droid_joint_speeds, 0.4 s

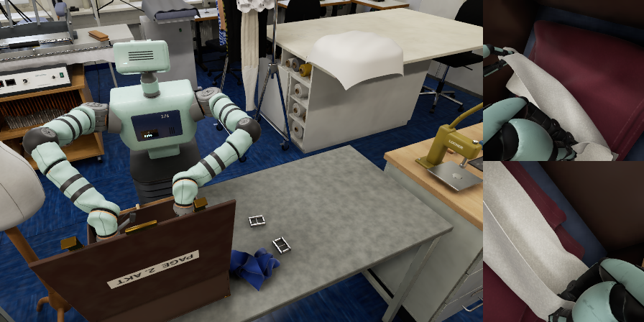R joints 112 47 -123 85 112 -53 64, 574 -189 75, -35 -14 -93, 93 7 -36, 0, tips 11 37 104, 18 40 105, 3 40 106. L joints 98 39 -91 89 96 -63 2, 562 42 98, 31 41 -86, -16 91 38, 0, tips 12 -42 104, 19 -42 106, 3 -41 104. Torso joints 222. Base. Camera 1250 46 935, -77 20 -61, 27 96 -2

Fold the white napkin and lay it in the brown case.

[-0.03, -0.01, 0.01, -0.02, 0.02, 0.00, -0.03, 1.00, 0.000, 0.000, 0.000, 0.000, 0.000, 0.000, 0.000, 0.000, 0.000, -0.01, -0.02, -0.01, -0.02, -0.01, -0.01, 0.02, 1.00, 0.000, 0.000, 0.000, 0.000, 0.000, 0.000, 0.000, 0.000, 0.000, 0.000, 0.000, 0.000, 0.000]
